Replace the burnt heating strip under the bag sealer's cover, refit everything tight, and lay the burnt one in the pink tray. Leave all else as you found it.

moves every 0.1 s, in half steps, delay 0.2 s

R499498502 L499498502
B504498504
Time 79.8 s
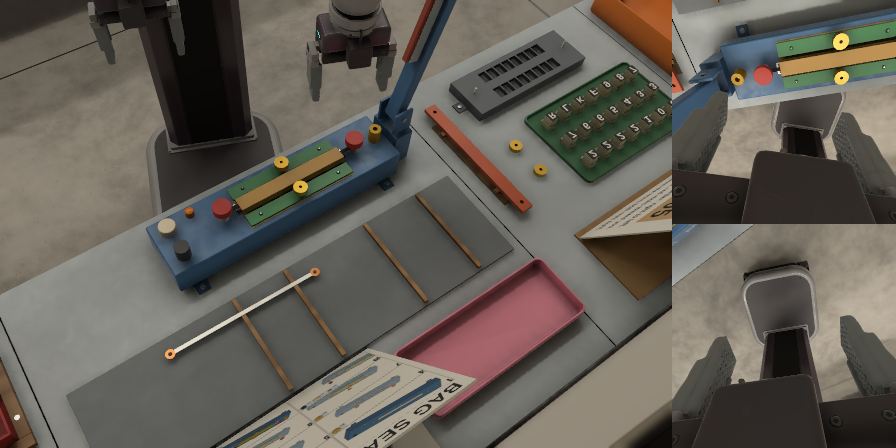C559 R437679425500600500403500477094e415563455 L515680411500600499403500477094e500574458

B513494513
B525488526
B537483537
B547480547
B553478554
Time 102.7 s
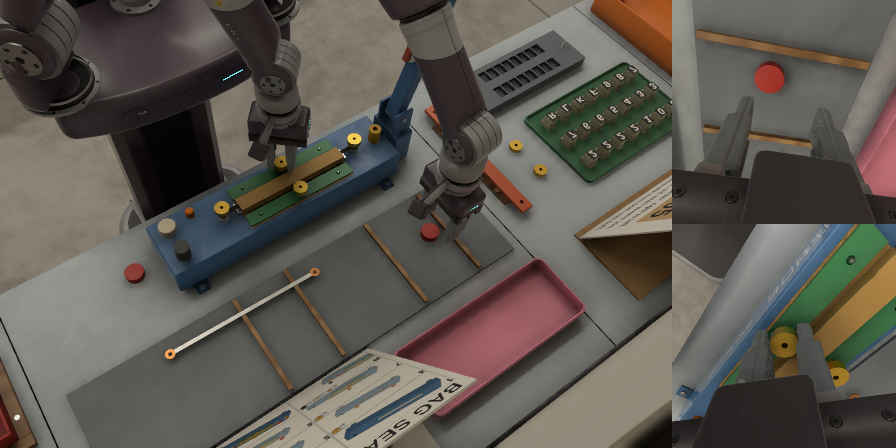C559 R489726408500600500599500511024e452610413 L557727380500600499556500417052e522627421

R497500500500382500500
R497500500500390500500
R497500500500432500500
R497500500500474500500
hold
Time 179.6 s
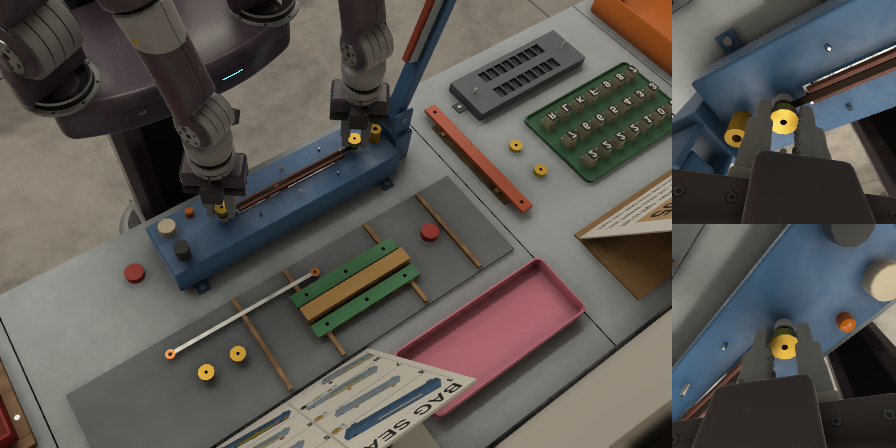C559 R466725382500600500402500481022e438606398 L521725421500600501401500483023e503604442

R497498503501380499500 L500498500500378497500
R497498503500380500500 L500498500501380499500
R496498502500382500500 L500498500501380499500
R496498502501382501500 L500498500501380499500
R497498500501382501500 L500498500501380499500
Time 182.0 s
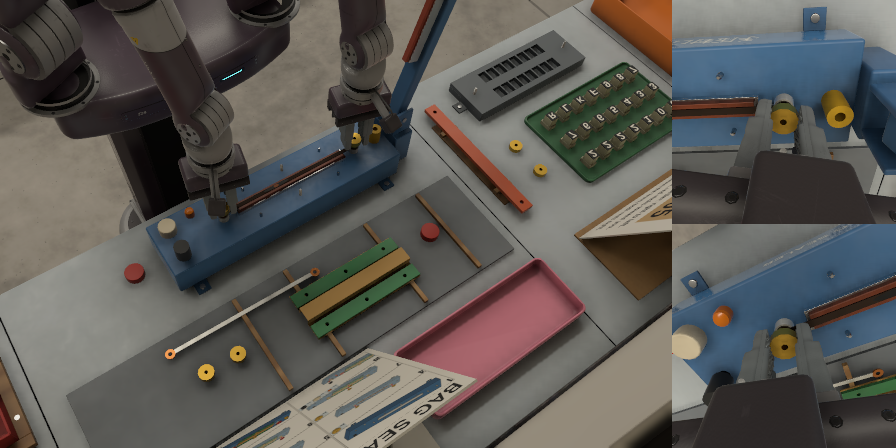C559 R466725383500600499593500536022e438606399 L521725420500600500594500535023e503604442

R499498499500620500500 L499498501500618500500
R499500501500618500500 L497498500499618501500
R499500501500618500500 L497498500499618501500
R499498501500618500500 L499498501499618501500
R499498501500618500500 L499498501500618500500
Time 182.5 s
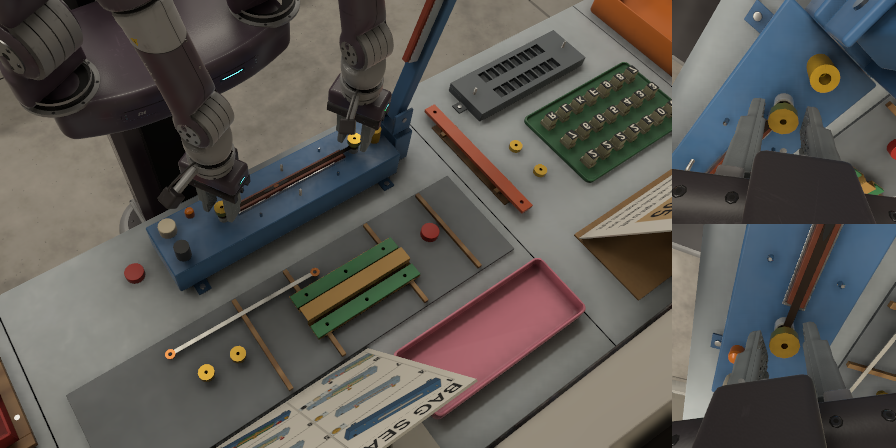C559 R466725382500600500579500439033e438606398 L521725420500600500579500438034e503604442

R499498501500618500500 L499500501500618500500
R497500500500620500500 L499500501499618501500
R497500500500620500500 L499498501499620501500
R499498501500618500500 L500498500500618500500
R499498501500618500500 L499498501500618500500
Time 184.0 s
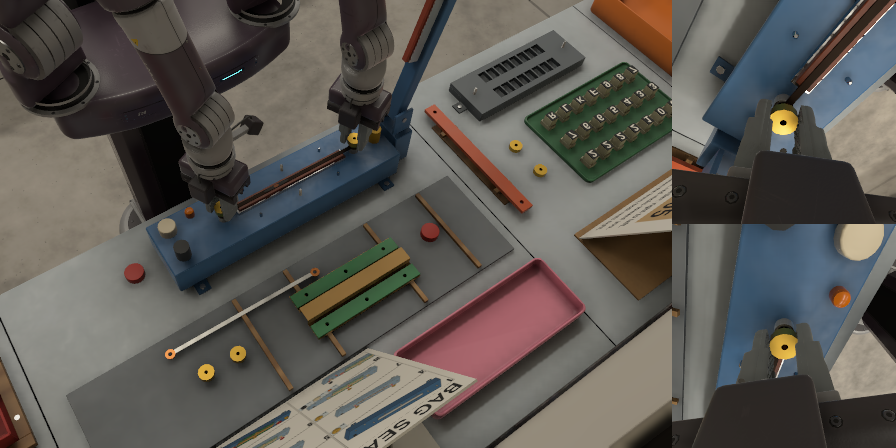C559 R466725383500600500412500548022e438606398 L521725421500600501413499549023e503604442

R499498501500450500500 L499498501500450497500
R499498501500406500500 L499498501501406499500
R499498501501386499500 L499498501501386499500
R499498501501382499500 L499498501501382499500
R499498501500382500500 L499498501501382499500
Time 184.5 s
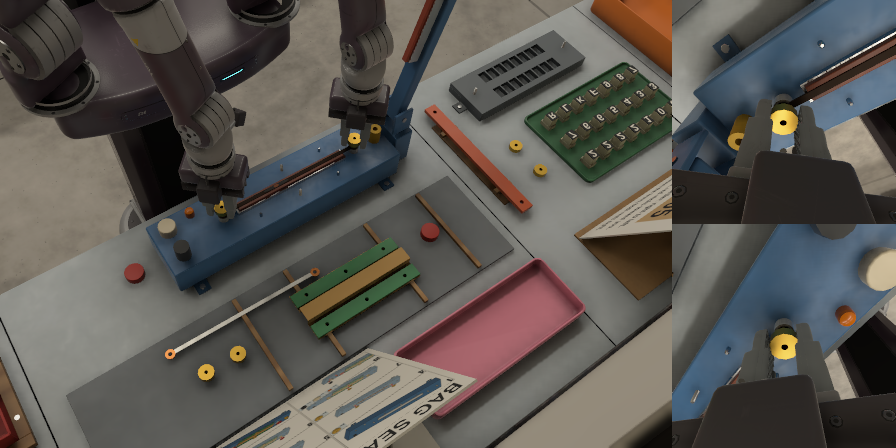C559 R466725383500600500400500492022e438606398 L521725420500600500400500492023e503604442

R499498501500382500500 L499498501501382499500
R499498501500382500500 L499498501501380499500
R499498501500382500500 L499498501501382499500
R499498501500380500500 L497498500501382499500
R499498501500380500500 L497498500501382499500
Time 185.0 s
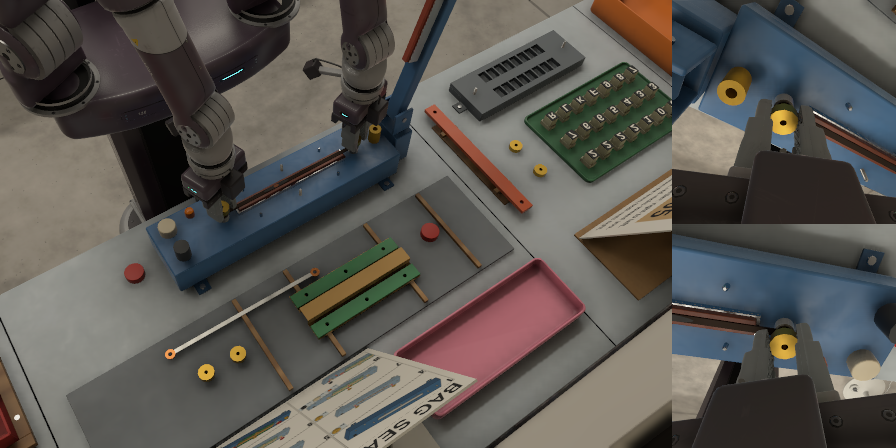C559 R466725383500600500463500407022e438606398 L521725421499600500463499407023e504604442

R499498501500380500500 L497498500501380499500
R499498501500382500500 L497498500501382499500
R499498501501382501500 L497498500503382500500
R499498501501382501500 L499498499503382500500
R499498501503382500500 L499498499501382499500
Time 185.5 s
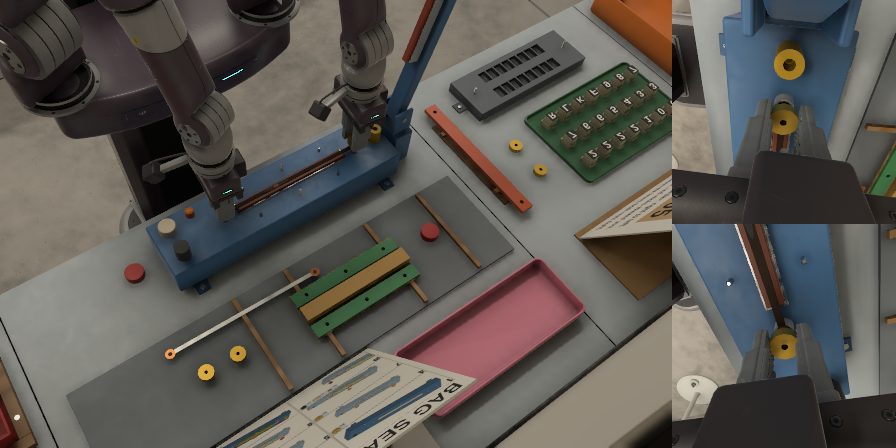C559 R466725383500600499567500426022e438606398 L521725421500600499567500426023e503604442

R499498501503382500500 L499498499501382499500
R499498501500382500500 L499498499500382500500
R499498501500390500500 L499498499500390500500
R499498501500430500500 L499498499501430499500
R499498501500474500500
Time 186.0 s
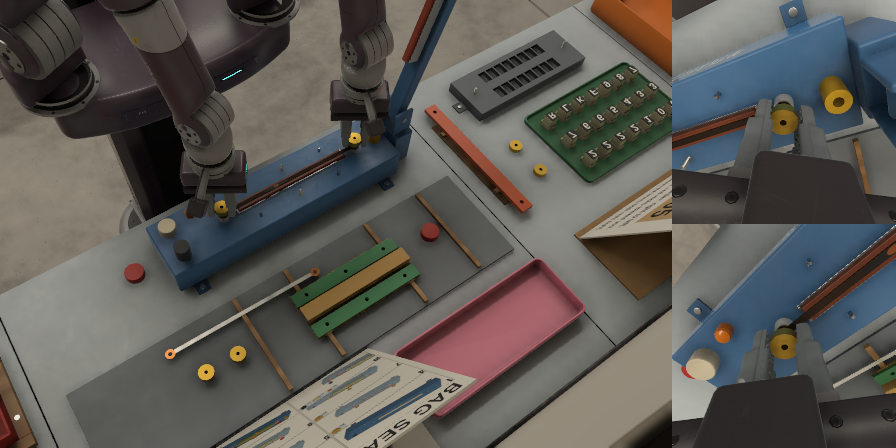C559 R466725383500600500597500525022e438606398 L521725421500600500597500524023e503604442

L499498499500496500500
hold
hold
L499498501500500500500
hold
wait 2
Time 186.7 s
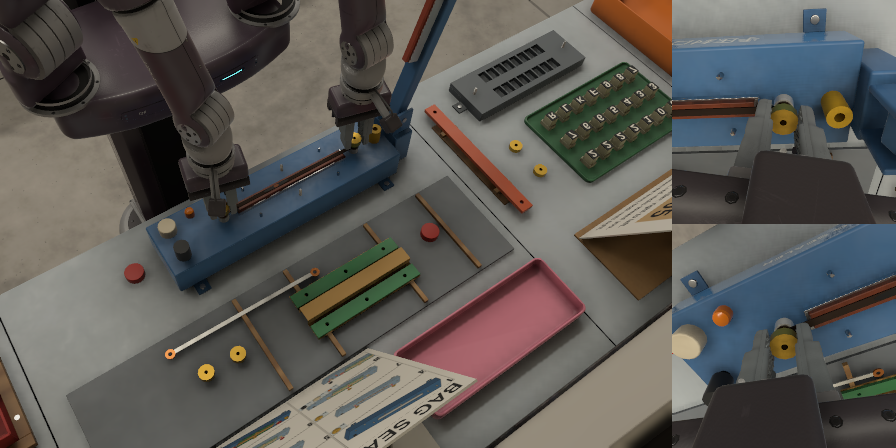C559 R466725383500600500593500536022e438606399 L521725421500600500593500536023e503604442

R499498501500550500511 L500498500499552499511
R497498500500600500500 L499498499497600500500
R497498500500618500500 L497500500499618501500
R497498500500618500500 L499500501500620500500
R500498500500618500500 L499498501500620500500
R499498501500620500500 L499498501500620500500
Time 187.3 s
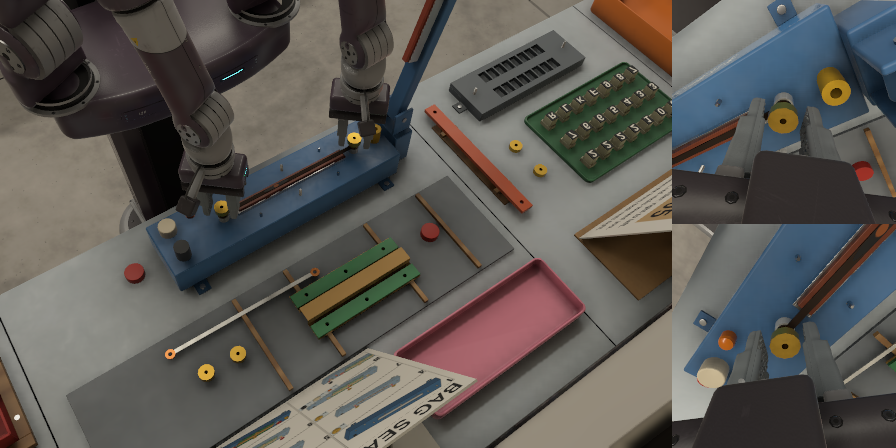C559 R465725383500600500595500468033e438606398 L521725420500600499595500468034e503604442

R499498501500618500500 L499498501499618501500
R499500501500618500500 L499498501499618501500
R499500501499620501500 L499498501500618500500
R499498501499620501500 L497498500500620500500
R499498501500620500500 L497498500500620500500
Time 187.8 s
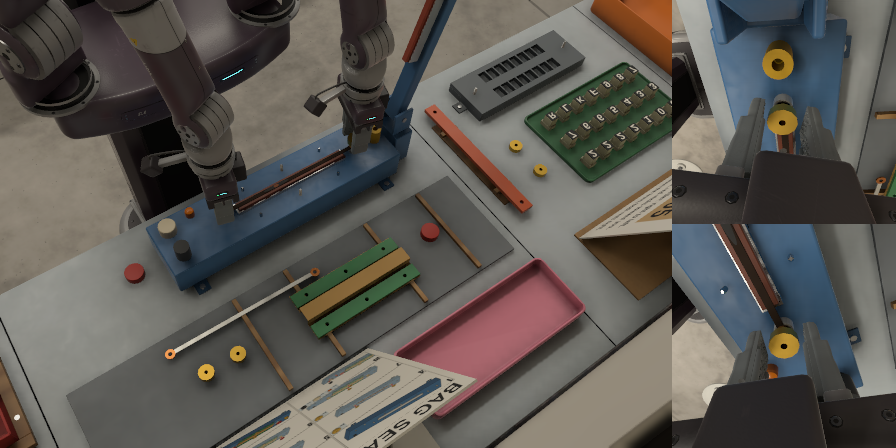C559 R466725382500600500513500401033e438606398 L521725420500600500513500401034e503604442

R497498500500618500500 L499498501500618500500
R497498500500618500500 L499498501499618501500
R499498501499618499500 L499498501499620501500
R499500501499620499500 L499498501500620500500
R499500501500618500500 L499498501500618500500
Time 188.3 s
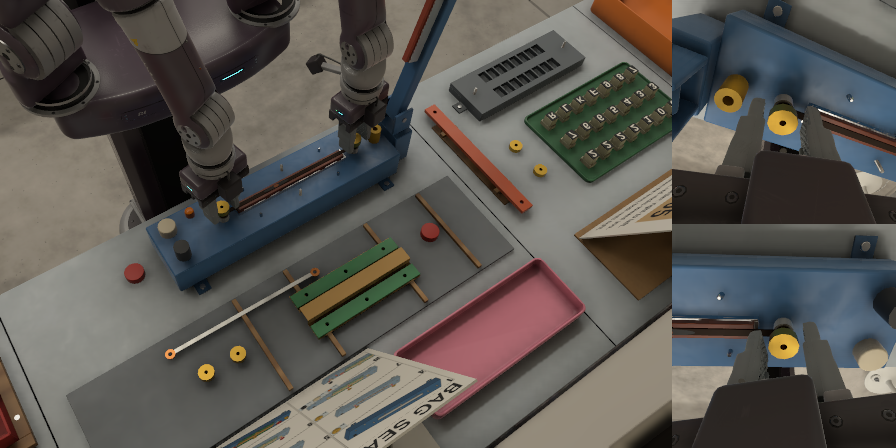C559 R466724382500600500417500445033e438606398 L521725420500600500416499445034e504604442

R499498501500618500500 L499500501500618500500
R499498501500610500466 L499500501500610500466
R499498501500570500500 L499498501500570500500
R499498501500526500500
hold
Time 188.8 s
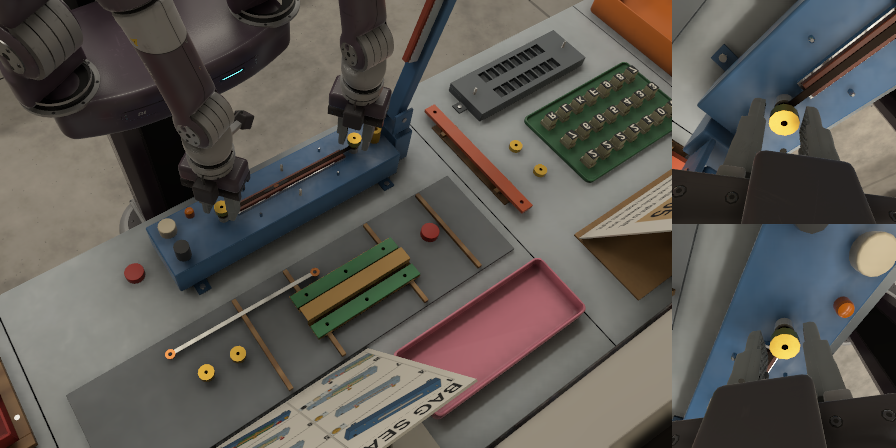C559 R466725383500600500410500544023e438606398 L521725421500600501410500545023e503604442

R499498501500490500500 L500498500500492500500
R499498501500450500500 L500496500500450500500
R499498501500406500500 L500496500500404500500
R499498501500386500500 L500496500501384499500
R499498501500382500500 L499496501501380499500
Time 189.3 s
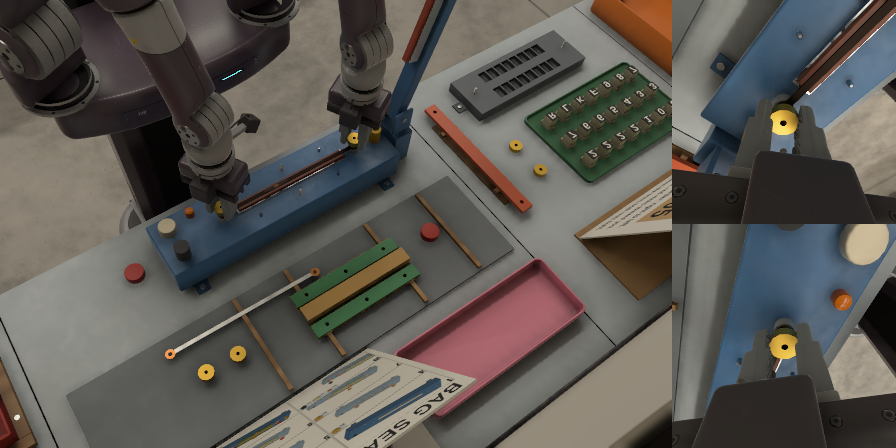C559 R466725383500600500403500525022e438606398 L521725421500600500403500526023e504604442

R499498501500382500500 L499496501501380499500
R499498501501382499500 L500496500501380499500
R497498500501380499500 L499496501501380499500
R497498500500382500500 L499496501501382499500
R497498500500382500500 L499496501501382499500
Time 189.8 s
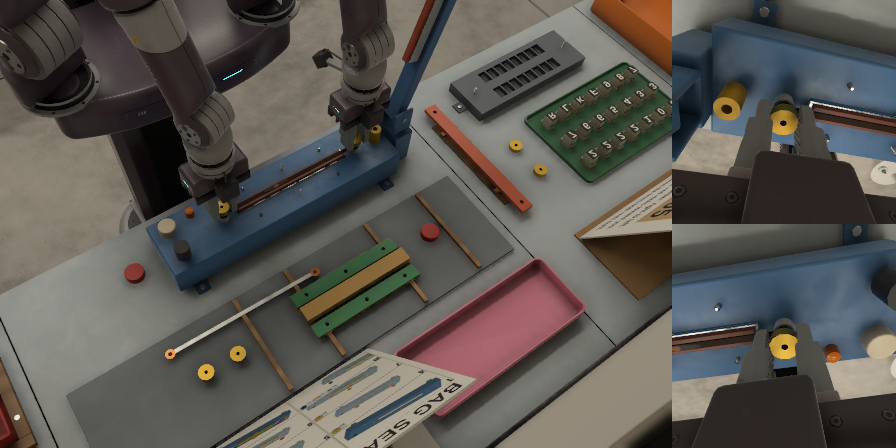C559 R466725383500600500434500424022e438606398 L521725421499600500434499425023e504604442

R497498500500380500500 L499496501503380497500
R497498500501380501500 L499498501503380497500
R497498500501382501500 L499498501501382499500
R497498500500382500500 L499498501501382499500
R497498500500380500500 L499498501503382500500
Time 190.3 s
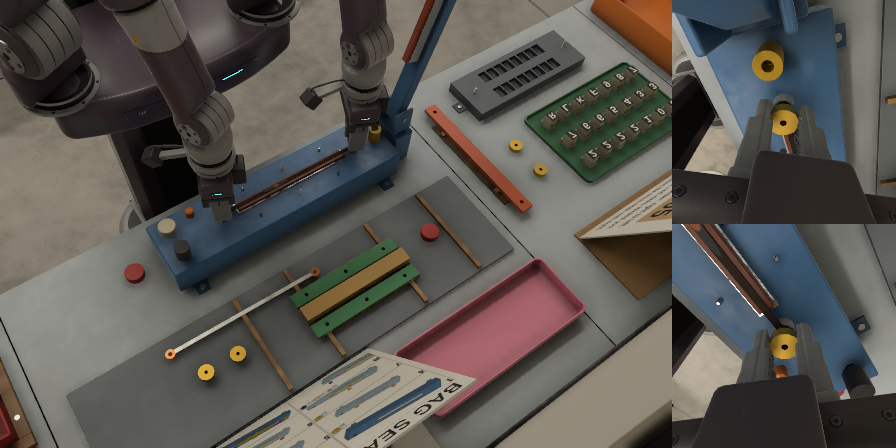C559 R466725383500600500539500408022e438605398 L521725421500600499538500408023e504604442

R497498500501380501500 L499498501503380500500
R497498500501382501500 L499498501503382500500
R497498500500382500500 L499498501503382500500
R497498500500390500500 L499498501501390499500
R499498501500430500500 L499498501501430499500
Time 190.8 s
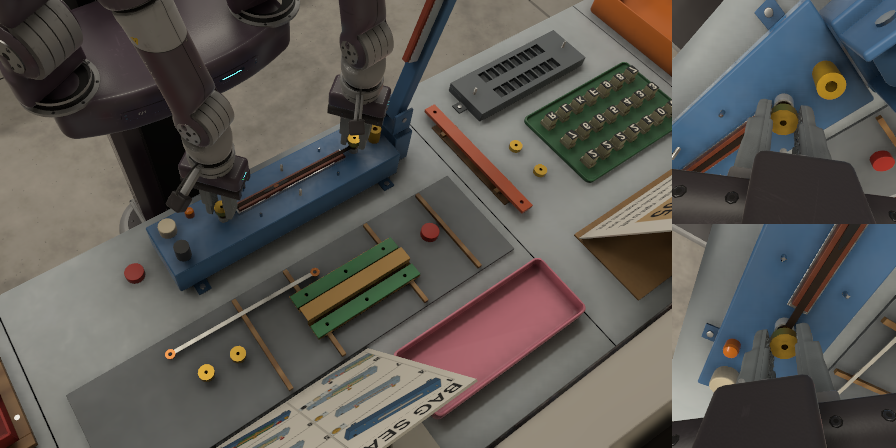C559 R466724383500600500600500494022e438605398 L521725421500600499600500493023e504603442

hold
R499498501500496500500
L499498501500500500500
hold
hold
R497498500500550500511 L500498500500550500511
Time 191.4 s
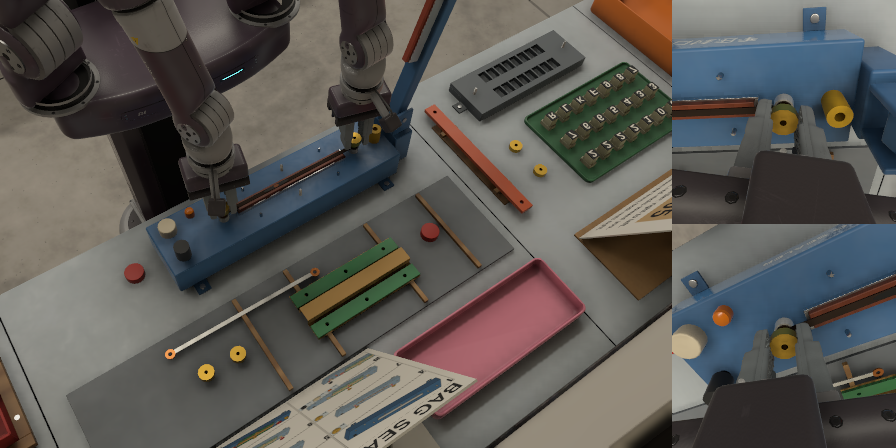C559 R466724383500600500593500536022e438605398 L521725421500600499594500535023e504603442

R499498499500600500500 L500498500500598500500
R499498501500618500500 L499498501500618500500
R499500501500618500500 L497498500500618500500
R499500501500618500500 L497498500499618501500
R497498500500618500500 L499498501499618501500
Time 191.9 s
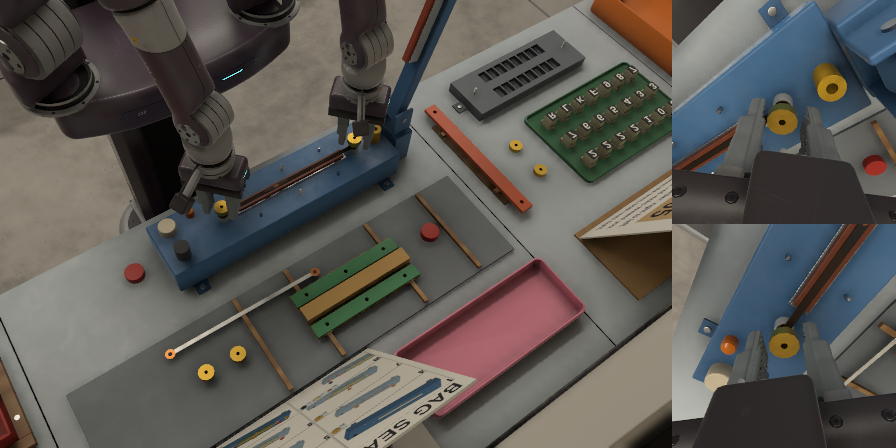C559 R466724383500600500590500457033e438605398 L521725420500600500590500457034e503603442

R497498500500620500500 L499498501500620500500
R499498501500620500500 L499498501500620500500
R499498501499618501500 L499498501499618501500
R499498501499618501500 L499498501499618501500
R499500501500618500500 L499498501500620500500
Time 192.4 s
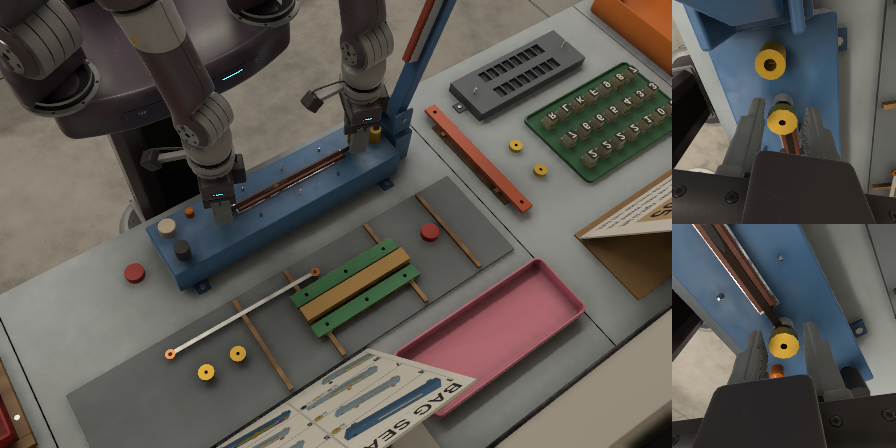C559 R466724382500600500502500400033e438605398 L521724420500600500502500400034e504603442

R499500501500618500500 L499498501500618500500
R499498501500618500500 L497498500500618500500
R499498501499618499500 L497498500500618500500
R497498500499618499500 L499498501499618501500
R499498501500620500500 L499500501499620501500
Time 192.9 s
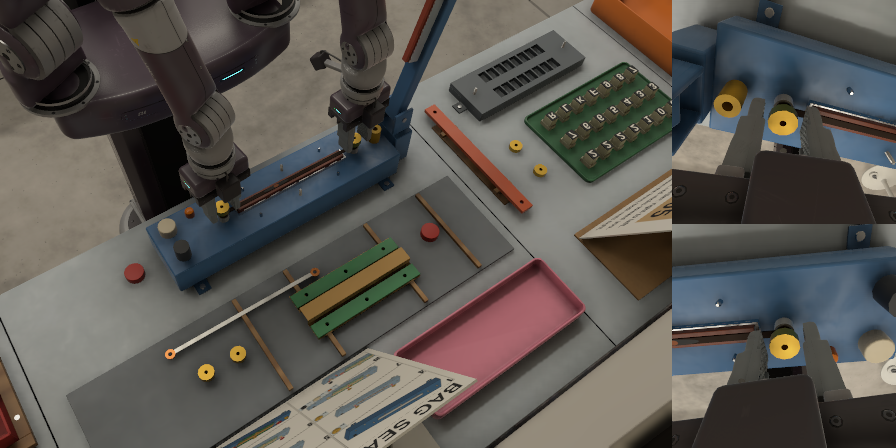C559 R466724382500600500411500454033e438605398 L521724420500600500411500454034e503603442

R499498501500618500500 L499500501500618500500
R499498501500610500466 L499498501500610500466
R499498501500568500500 L499498501500568500500
R499500501500526500500
L500498500500504500500
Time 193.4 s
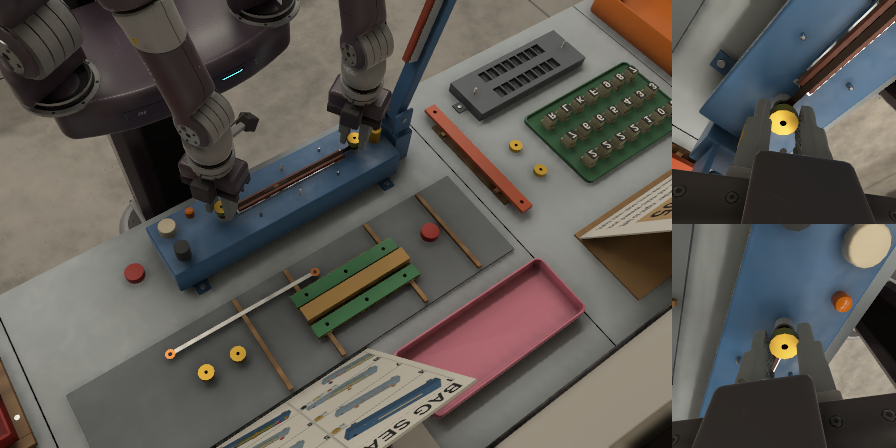C559 R466724383500600500411500546022e438605398 L521725421500600501412500547024e504604442

R499500501500492500500 L500498500500492500500
R499500501500450500500 L500498500500450500500
R499500501500404500500 L499498501500406500500
R499500501500384500500 L499498501501384499500
R499500501500382500500 L499498501501380499500
